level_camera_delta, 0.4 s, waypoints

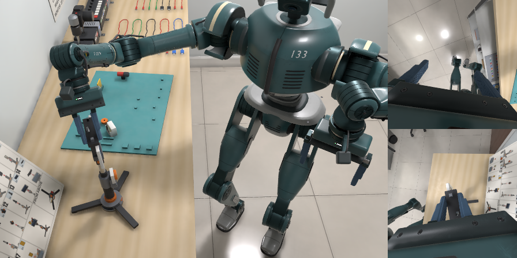R -263 685 645, 21 86 -47, -94 4 -34, 27. L 312 672 531, 0 100 0, -85 0 53, 110. Base. Camera 1025, 0 71 70, 100 0 0

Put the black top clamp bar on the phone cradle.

R500500500500499501514 L500500500 B499500500
